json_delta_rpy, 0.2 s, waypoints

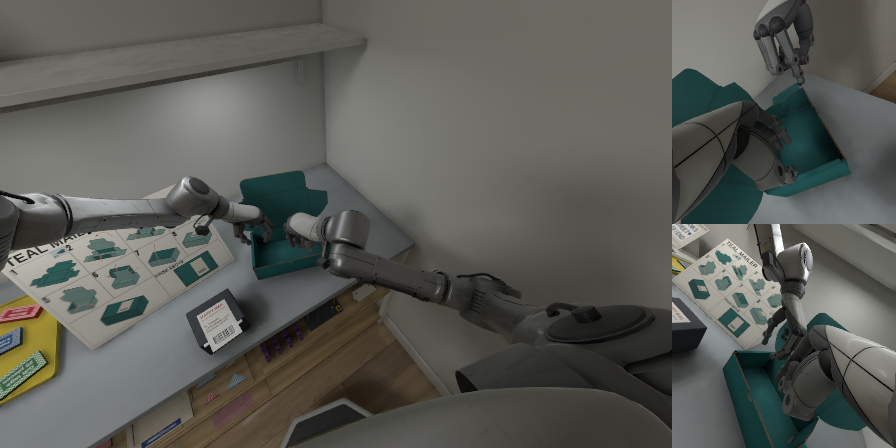R 582 -49 157, 28 22 -93, 71 60 36, 0, tips 23 48 87, 19 51 134, 7 47 80, -10 43 72. L 664 55 121, -1 0 -100, -8 100 0, 34, tips 14 -25 134, 25 -76 135, 6 -75 135, -11 -44 71. Base. Head -19 48. Camera 132 -25 722, 64 -22 -74, -32 -95 0

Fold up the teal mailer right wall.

{"right": {"position": {"x": -0.7, "y": -39.7, "z": 6.4}, "rotation": {"roll": -3.4, "pitch": 5.1, "yaw": 2.9}, "thumb": {"thumb_x": 0.3, "thumb_y": 0.5, "thumb_z": 0.5}, "index": {"index_x": -0.1, "index_y": 0.9, "index_z": 0.6}, "middle": {"middle_x": -0.1, "middle_y": -0.4, "middle_z": -0.5}, "ring": {"ring_x": -0.2, "ring_y": -0.1, "ring_z": 0.8}}, "left": {"position": {"x": -0.1, "y": -23.7, "z": -17.0}, "rotation": {"roll": -0.1, "pitch": -0.2, "yaw": 0.5}, "grip": 0.29, "thumb": {"thumb_x": 0.0, "thumb_y": -3.0, "thumb_z": 0.0}, "index": {"index_x": 0.0, "index_y": 4.0, "index_z": 0.0}, "middle": {"middle_x": 0.0, "middle_y": 4.0, "middle_z": 0.0}, "ring": {"ring_x": 0.0, "ring_y": -0.4, "ring_z": -0.7}}, "base": {"forward": 0.0, "left": 0.1, "turn_left": 0.0}}
